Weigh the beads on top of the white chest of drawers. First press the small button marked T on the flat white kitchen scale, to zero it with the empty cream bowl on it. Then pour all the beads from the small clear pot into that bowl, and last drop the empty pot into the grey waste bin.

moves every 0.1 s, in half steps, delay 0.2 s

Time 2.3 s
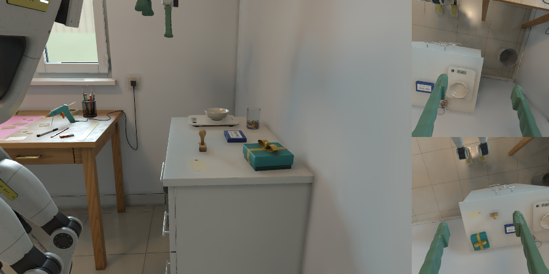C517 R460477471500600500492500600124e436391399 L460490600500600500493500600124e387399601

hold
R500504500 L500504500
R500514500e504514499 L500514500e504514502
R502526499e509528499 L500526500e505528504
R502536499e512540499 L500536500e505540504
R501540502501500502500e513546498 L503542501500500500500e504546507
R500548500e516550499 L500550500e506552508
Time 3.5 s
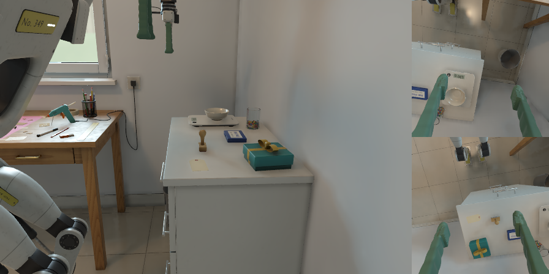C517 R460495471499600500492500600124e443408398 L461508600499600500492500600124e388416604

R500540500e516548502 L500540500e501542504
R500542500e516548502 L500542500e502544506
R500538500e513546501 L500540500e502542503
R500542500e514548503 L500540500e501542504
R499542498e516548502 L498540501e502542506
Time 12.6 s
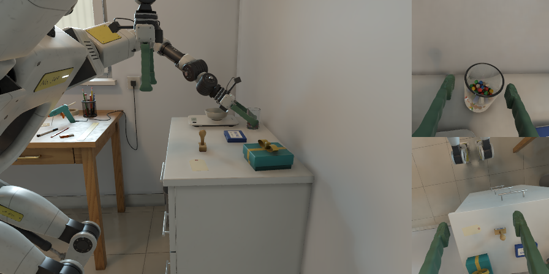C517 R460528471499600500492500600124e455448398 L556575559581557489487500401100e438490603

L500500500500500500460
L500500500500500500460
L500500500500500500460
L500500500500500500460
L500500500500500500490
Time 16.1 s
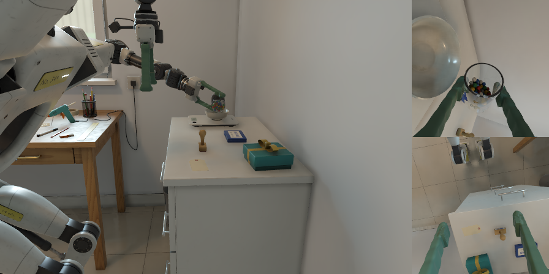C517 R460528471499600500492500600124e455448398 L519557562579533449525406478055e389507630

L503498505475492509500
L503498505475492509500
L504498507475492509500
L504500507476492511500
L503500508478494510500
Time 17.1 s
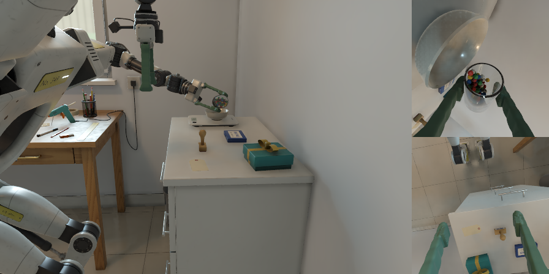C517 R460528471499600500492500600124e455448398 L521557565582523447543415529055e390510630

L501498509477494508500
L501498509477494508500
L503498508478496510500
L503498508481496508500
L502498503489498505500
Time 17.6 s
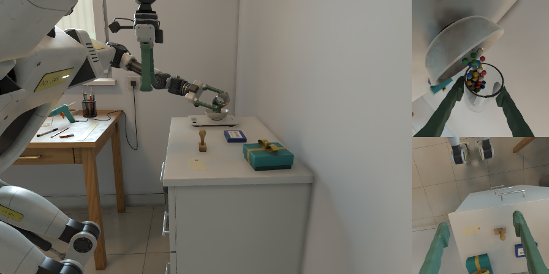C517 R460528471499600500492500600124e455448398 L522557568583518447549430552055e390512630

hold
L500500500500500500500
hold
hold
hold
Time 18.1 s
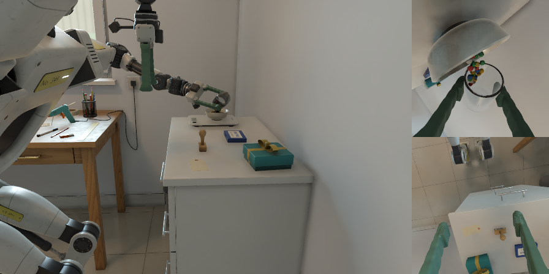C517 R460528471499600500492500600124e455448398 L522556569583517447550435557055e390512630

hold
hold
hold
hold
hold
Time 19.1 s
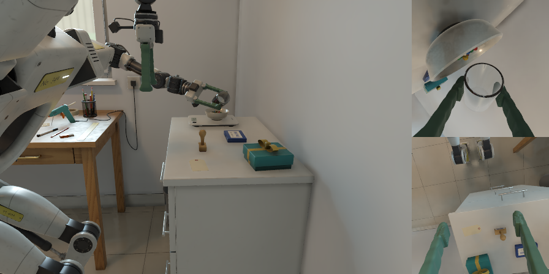C517 R460528470499600500492500600124e455448397 L521555571586521453546428552055e385512630

R491500482 L493488579558478500500
R488500479 L491498595561478505500
R489500476 L490508608562480510500
R488500474500500500500 L488522616559482513500
R484500472 L487534621555484518500
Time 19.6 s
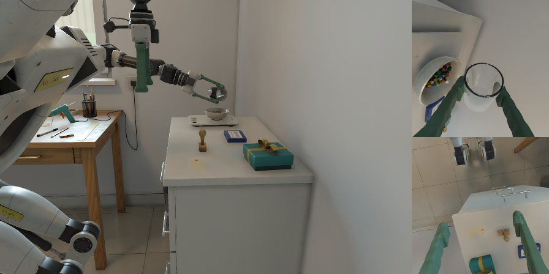C517 R457528466499600501492499600124e455448393 L519552590592535483538410520055e377513631

R483500471 L484544621552486523500
R485500469 L479552617548486526500
R483500468 L476560612543488524500
R482500466e492494467 L471568608537492526500
R481500464 L468576603532494527500
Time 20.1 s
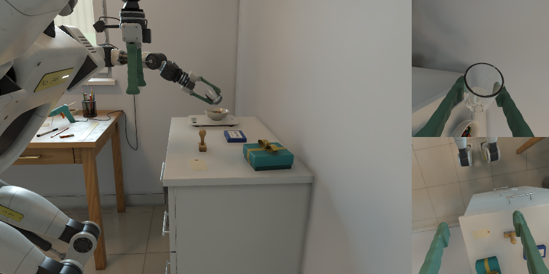C517 R453528458500600501492499600124e456449385 L514561622585551517553418480055e376513631

R481500464 L467578599529494526500
R482500466 L463584592525496527500e515502497
R482500466 L461586586520496527500e517504496
R480500466 L458590581519498526500
R482498466 L456592578517498525500
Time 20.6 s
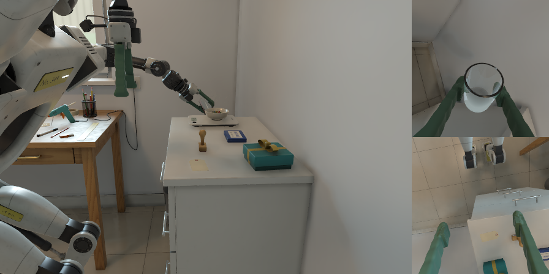C517 R448528448500600501492499600124e454449373 L504585652567563539574445461055e380513631

R482500466 L455592573514500524500
R483500468 L453596567513500523500
R486500471 L450598562512500521500e539510493
R484500472 L448600559510500522500e541516492
R485500474 L446602555507502522500
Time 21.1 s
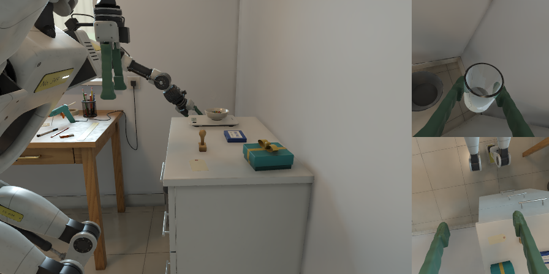C517 R443528438500600501492499600124e452450364 L492610673552570548584469455055e389513630

R486500476 L446602553506502520500
R490500478 L446602548505502518500
R491500482 L445602544503502519500e565538476
R492500484 L448594537502502518500e569542471
R494500487e503506491 L455582530503500515500e559550470
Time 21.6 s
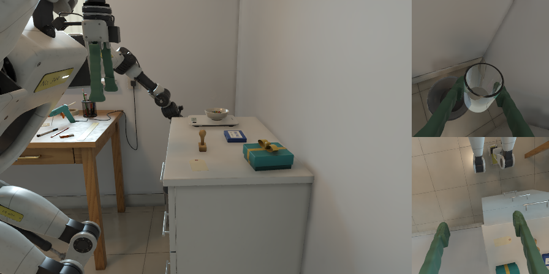C517 R440528432500600501492499600124e451451359 L479636686540576552587487452055e401519627

R494500492 L465560523502500511500e541546475
R497500495 L475544517502500506500e530538480
L481532511501500504500e532528479
R499500498 L489518505e523514484
hold
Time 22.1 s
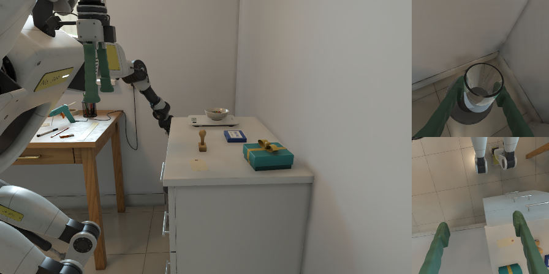C517 R438528429500600501492499600124e451452356 L468656694531579553587498451055e414531620

hold
hold
R500502500
R500508500e507510503 L498508501e502506499
R500516500e511522502 L498518501e504516499
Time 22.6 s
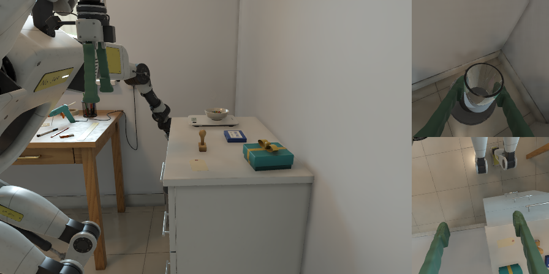C517 R438528429500600501492499600124e451452356 L466658695530579553587499451055e417533618

R503528501e511532502 L500530500e506524501
R503538501e511540502 L500538500e505532504
R501548502501500502500e517550501 L498546501501500502500e505540504
R506560501501500504500e526560502 L500552500e508548502
R510562501e527562501 L502552499e508546502
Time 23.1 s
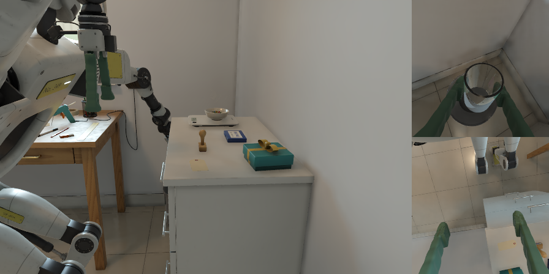C517 R438535429499600501492499600124e455462357 L466666695530579553587500451055e419542618

R512560499501500504500e526560502 L500548500e506542506
R510550501501500504500e520554501 L500540500e504534507
R508550502501500504500e520552501 L499538498e504534507
R508550502501500504500e518550502 L500538500e504532507
R510552501499500506500e520554501 L500540500498500501500e504534507
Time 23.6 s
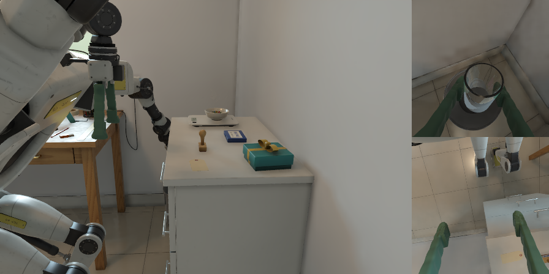C517 R441550429495600501492499600124e460475357 L466678695530579553587500451055e421551619

R510550501e520554501 L500540500e504534509
R510552501499500503500e520556501 L501540502e504534509
R512558499501500504500e523560502 L500544500e504538507
R512554499501500504500e523556502 L502540499e504536507
R510546501499500503500e518550502 L503534501e503530508
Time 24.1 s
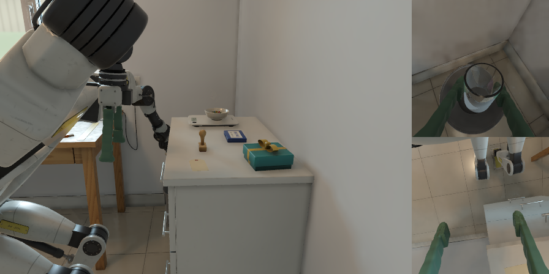C517 R443564430492600500492499600124e466490358 L466689695529580553587501451055e422561621

R508548502499500503500e518552502 L500536500e503532508
R510554501501500504500e520556501 L498540501e503536508
R510548501501500504500e517550501 L503536501e500534507
R510542501499500503500e516546502 L502534499e502530506
R508544502499500503500e516546502 L500534500e502532506
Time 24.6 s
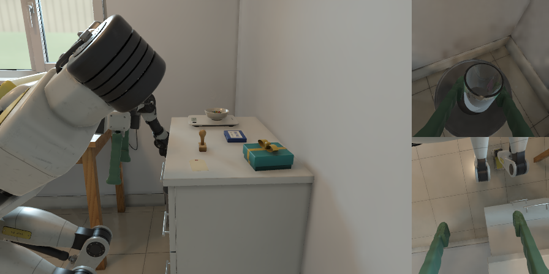C517 R446579430488599500492499600124e472505358 L466700695529580553587500451055e423571623

R507544500499500503500e516546502 L500536500501502497500e502532506
R507534500e512540499 L502530499e498528508
R504522499e504530499 L500520500e494518509
R502512499e502514499 Le496508505
R500504500
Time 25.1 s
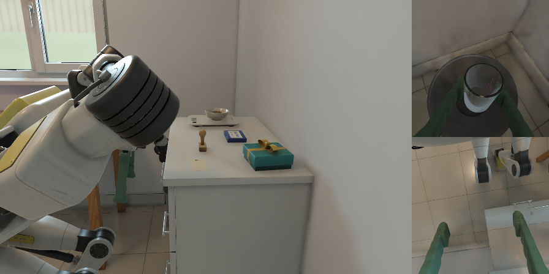C517 R448591430485599500492499600124e476518358 L466709695530579553587500450055e423579625

L500500500
L500504500
hold
L500500500500500500540
hold
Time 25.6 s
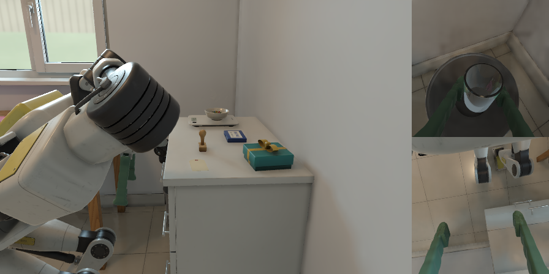C517 R449592430485599500492499600124e476519358 L466710695531579553587500450055e423580626

L500500500
hold
hold
hold
hold
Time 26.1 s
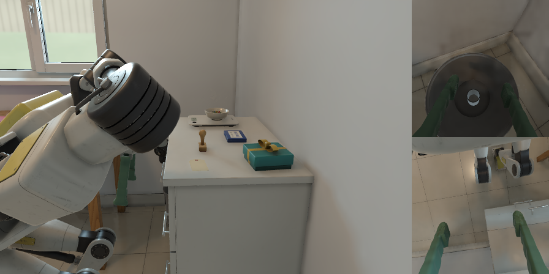C517 R449592430485599500492499600124e476519358 L466710695531579553587500450092e423580626

L501490502
L503472505
L503450508e465462516
L504434509e436456523
R500500500 L506434508e431466522
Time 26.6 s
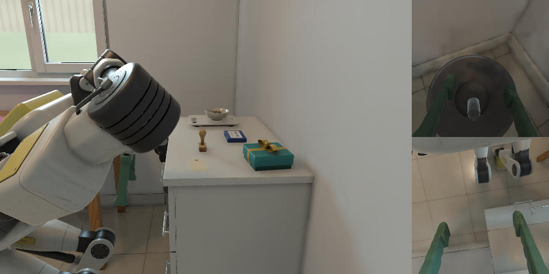C517 R449592430485599500492499600124e476519359 L467708695531579553587500450095e421578626

L504446507e445476515
L503464505
hold
hold
hold
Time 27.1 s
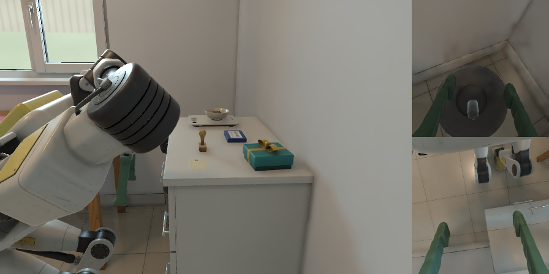C517 R449592430485599500492499600124e476519358 L468692697531579553587499450095e406569631

hold
hold
hold
L500500500
hold
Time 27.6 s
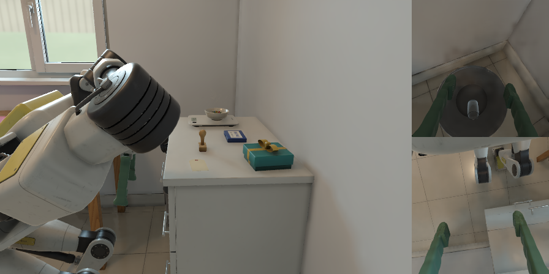C517 R449592430485599500492499600124e476519359 L468692697531579553587500450095e406569631

hold
hold
hold
hold
hold
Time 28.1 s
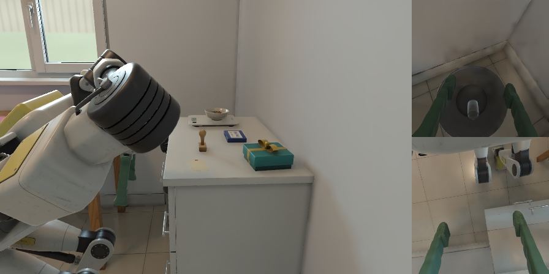C517 R449592430485599500492499600124e476519359 L468692697531579553587500450095e406569631

done
